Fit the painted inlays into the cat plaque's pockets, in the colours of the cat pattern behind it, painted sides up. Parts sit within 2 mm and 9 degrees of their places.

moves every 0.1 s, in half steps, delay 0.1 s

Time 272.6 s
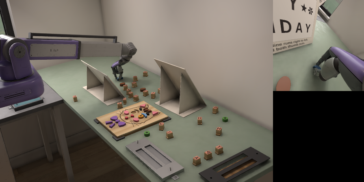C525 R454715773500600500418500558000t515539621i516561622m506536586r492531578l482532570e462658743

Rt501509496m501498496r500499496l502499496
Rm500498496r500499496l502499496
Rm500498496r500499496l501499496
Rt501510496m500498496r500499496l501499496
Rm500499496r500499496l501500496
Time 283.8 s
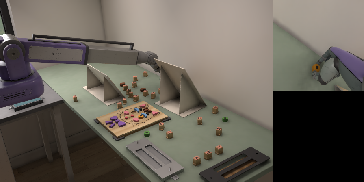C525 R531715729500600500589500546006t515528621i516565623m507533578r492529570l484530560e487658702

R495460495m500499496r500499496
R484436485500494500500m500499496r500500496l500501498
R468424473500486500500
R441434455501474498500t501509498m500500497r500500497
R418458438502466500500
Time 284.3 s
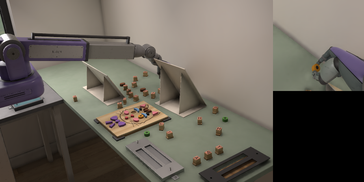C525 R524701724501600500583499555005t515528621i516565623m507531572r492528565l483531557e481645695

R407478424502460500500
R409492418502456500500m500501498r499501498
R415498410502452500500
R428498403500450502500
R446496394499446502500
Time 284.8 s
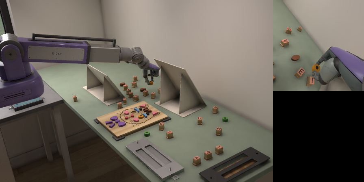C525 R502698703502600502555498583006t515528622i516564622m507533570r492529564l483531557e466642669

R460496389499444502500
R463498388499444502500
R457500387500444502500
R451502389500442502500
R448506393500442502500
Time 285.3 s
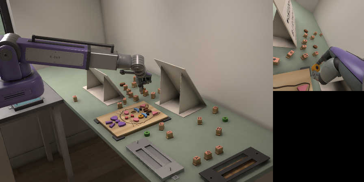C525 R491697674502600503508497600006t515528622i516564622m507533570r492529564l483531557e467641642

R449514397499444502500
R454524406499450502500
R465540428499462504500
R478552454499476504500
R488548478499488502500t502510497
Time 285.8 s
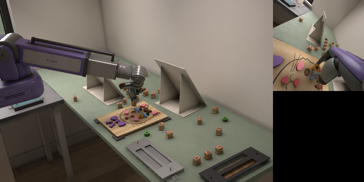C525 R480705654500600504470497595006t515528622i516564622m507533570r492529564l483531557e469648627

R496536493
R500518498
hold
hold
hold
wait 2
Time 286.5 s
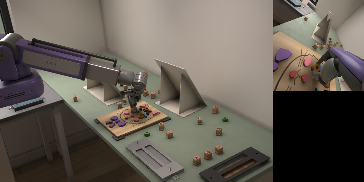C525 R480710653499600503468497595006t516528622i516565623m507533570r492529564l483531557e469652627

R499500502
hold
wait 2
R500500500500496500500
R500502500500494498500
R500506500
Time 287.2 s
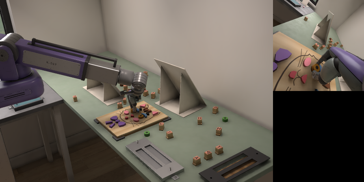C525 R480711653499600503467497594006t516528622i516565623m507533570r492529564l483531557e470653627

R498508499
R500506498
hold
hold
R498498500
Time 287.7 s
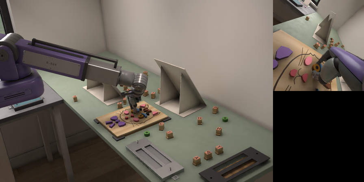C525 R480712653500600503466498594006t516528622i516565623m507533570r492529564l483531557e470654627

Rt501507498i501492498r500500499
Rt500502500i500497500
Rt500499500i500501500r499500500
Rr499500500
Rt500499500i500501500r500500499
Rr500500499
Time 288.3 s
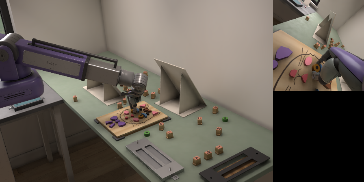C525 R480712653500600503466498594008t516526622i516566623m507533570r492529565l483531557e469654628

R500496500t500497500i500503500
R500482498t500493500i500507500m500500504r500500503l500500504
R501460498500498500500t499492500i499509500m500501507r500499505l500500505
R506432490500494498500i499507500m500502512r500502509l500501509
R512410483499490496500i499504500m500502507l500500505
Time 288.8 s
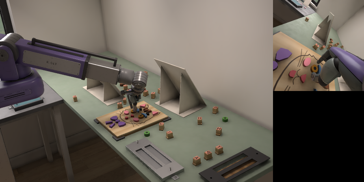C525 R480706653500600502465498594020t516519622i515574623m507533575r492528569l482531561e470647627

R522400472499484494500i500502500m499502505r500501504l500500503
R529400466498478492500m499501503r499501503l500501502
R530414466498478492500m500501503r499501504l500501506
R525430469499480494500m500501503
R519450477499484496500m500501503l500501502
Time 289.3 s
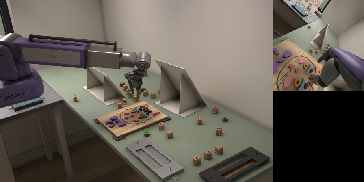C525 R487683645506600502451502587024t515517622i515577623m506535583r491531577l482532568e477627623

R515468484500490498500l500501502
R508484492m500501502
R501494498500498500500
Rm500500501l500500501
hold
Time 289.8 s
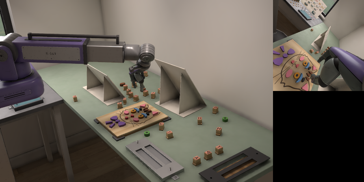C525 R489677642507600502445502583025t515517622i515577623m506537586r491531579l482532570e479623622

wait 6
R500498498
hold
hold
hold
hold
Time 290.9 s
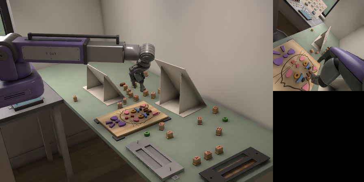C525 R489677642507600502445502583025t515517622i515577623m506536587r491531579l482532570e479623622

hold
hold
hold
hold
hold
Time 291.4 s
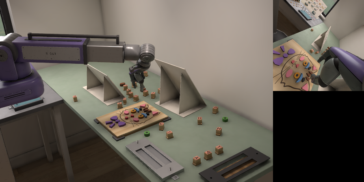C525 R489677642507600502445502583025t515517622i515577623m506536587r491531579l482532570e479623622

done
